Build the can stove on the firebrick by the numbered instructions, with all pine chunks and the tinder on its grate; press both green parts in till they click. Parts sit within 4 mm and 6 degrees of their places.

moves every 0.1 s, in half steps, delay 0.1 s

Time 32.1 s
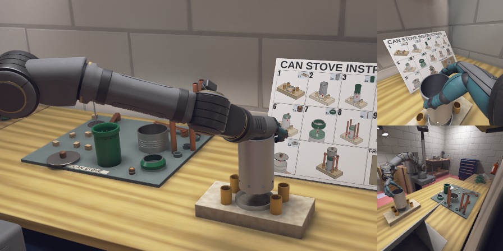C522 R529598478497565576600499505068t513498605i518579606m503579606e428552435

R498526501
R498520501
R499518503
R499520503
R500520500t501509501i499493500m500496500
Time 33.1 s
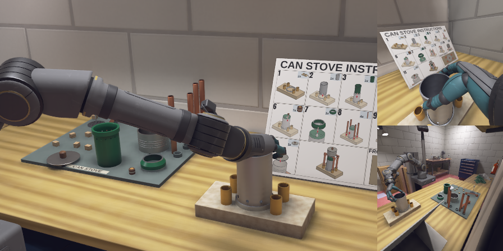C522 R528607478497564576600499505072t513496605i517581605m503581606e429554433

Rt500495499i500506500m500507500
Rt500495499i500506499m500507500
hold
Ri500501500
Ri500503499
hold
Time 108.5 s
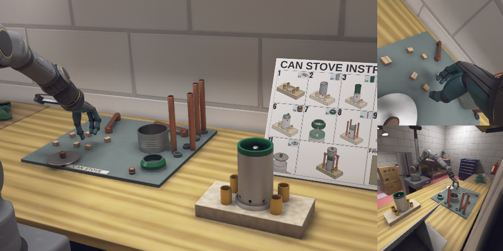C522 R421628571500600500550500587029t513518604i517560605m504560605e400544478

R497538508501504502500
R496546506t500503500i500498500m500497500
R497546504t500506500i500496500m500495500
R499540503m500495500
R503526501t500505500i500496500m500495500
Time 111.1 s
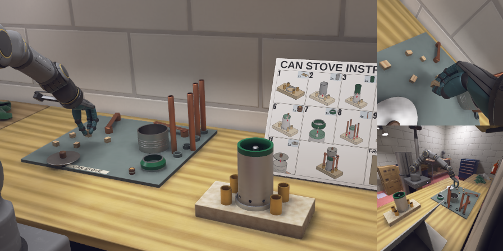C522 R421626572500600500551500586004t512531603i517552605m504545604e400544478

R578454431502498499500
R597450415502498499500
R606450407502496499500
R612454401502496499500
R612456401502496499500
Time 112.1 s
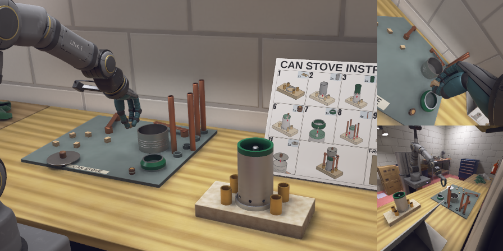C522 R458610539501600503548497588005t513531604i517551605m504545604e414529452

R616464400504496498500
R616464400
R616462400503496496500
R615462398
R615464398501496497500
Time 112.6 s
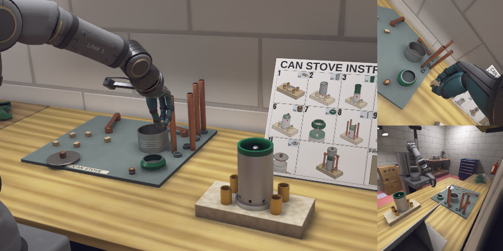C522 R480603520502600505546495589005t513530604i517551605m504545604e418527442

R615466398502496499500
R615470398502496499500
R616472400502496499500
R615474398502496499500
R615476398501496497500
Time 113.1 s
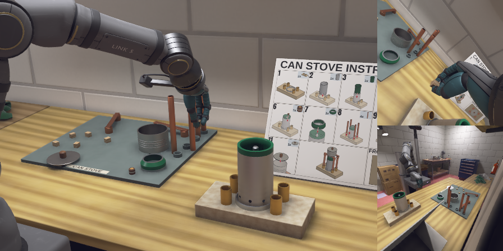C522 R502596500502600506543493590005t513530604i517551605m504545604e425529438

R612482401504496498500
R601494411
R584508426
R554524452
R528536475
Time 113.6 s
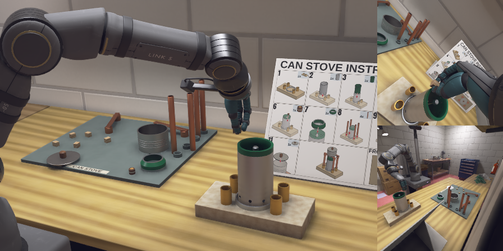C522 R522594483503600508541492591005t513530604i517551605m504545604e437535434

R509532491499500498500
R502520499
hold
hold
hold
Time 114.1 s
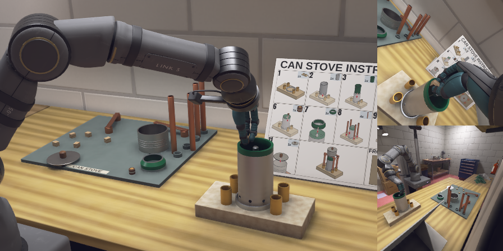C522 R524599481504600508541491591005t513530604i517551605m504545604e441537433

hold
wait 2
Rt501507498i500490497
R499500503
hold
hold
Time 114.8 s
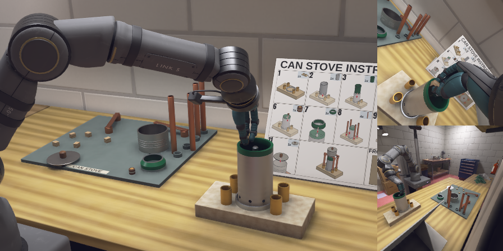C522 R524599481504600508541492591005t513530604i518551605m504545604e441537433

Rt501504499i500496499
R499498503t501500500i500501500
R500496500t500499500m500501500
R500492500t500498500i500502500m500502500
R500480500t500498500i500502500m500503500
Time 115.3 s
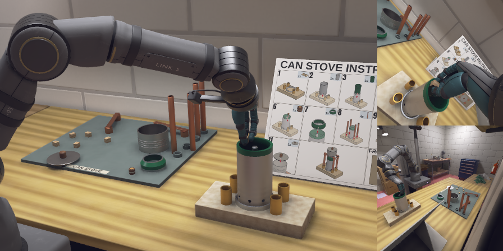C522 R524599481504600508541492591008t513528604i518552606m504545604e440537434

R496466506t500497500i500503500m500504500
R473466531500502500500t500497500m500507501
R447476561498506501500i499500500
R421496589498510501500t500493500i500505500m500510501
R407512603498512501500t500492500i500507500m500509500
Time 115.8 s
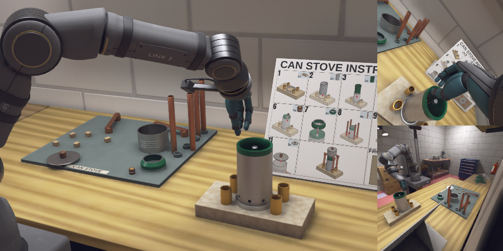C522 R520594486504600507542492590016t512525604i518555606m504553605e437535435

R402522610498512501500m500507500
R400528610498512501500
R401532612496512502500
R401534612497512504500
R403536611499512503500
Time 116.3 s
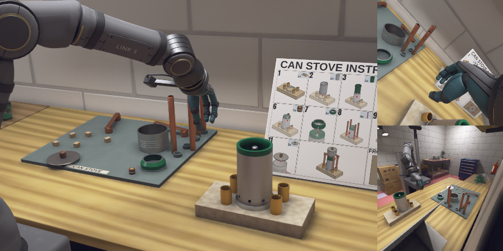C522 R501599507503600505550494586031t512517604i518562606m504561605e427530440

R402536610499512503500
R402536610498512501500
R402536610498512501500
R403536611498512501500
R403536611499512503500
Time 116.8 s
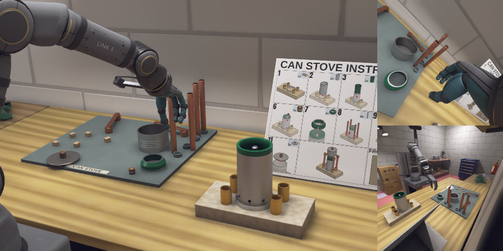C522 R482606528503600503557496582032t512517604i518562606m504561605e421529448

R401536612499512503500
R401534612499512503500
R401536612498512501500
R401536612498512501500
R400538610498512501500
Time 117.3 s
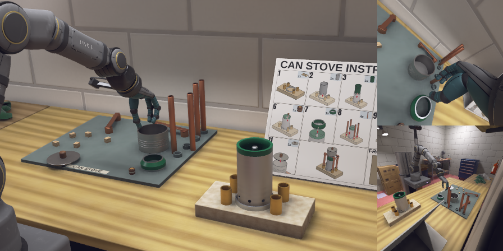C522 R463613549501600502563498578032t512517604i518562606m504561605e415533462

R402538610500514500500
R402540610501514502500
R404542609501512502500
R406544605499512503500
R414544597499510503500
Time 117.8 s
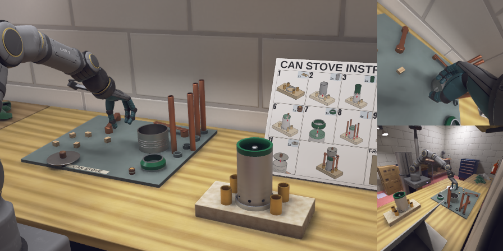C522 R445621570501600501570499572032t512517604i518562606m504561605e405544478

R429542579498508501500
R447536557500506500500
R471524532
R487512515
hold
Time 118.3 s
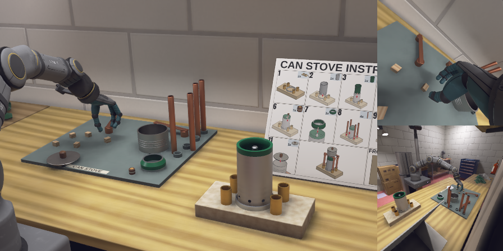C522 R433628583500600500573500568032t512517604i518562606m504561605e400560489

hold
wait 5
R504498498
hold
hold
R501510502
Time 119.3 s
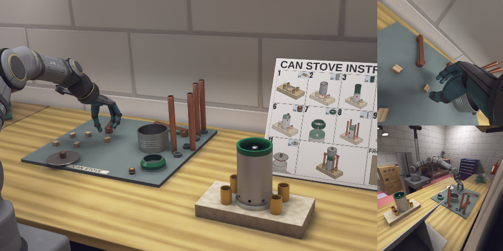C522 R433628584500600500573500568032t512517604i518562606m504561605e400560489

R499522503501502502500
R498536505
R498544505t500503500i500496500m500497500
R500544504t500505500i500494500m500495500
R501538502i500494500
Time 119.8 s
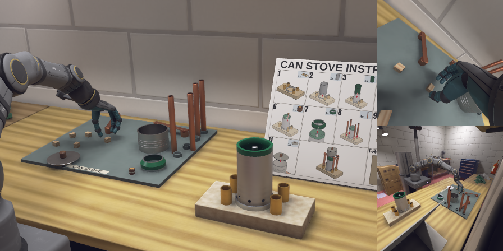C522 R432633584500600500574500568029t512519604i518560606m504560605e400563490

R500526500t500504500i500494500m500495500
Rt500504500i500494500m500495500
Ri500494500m500495500
Rt500504500i500494500m500495500
Rt500501500m500495500
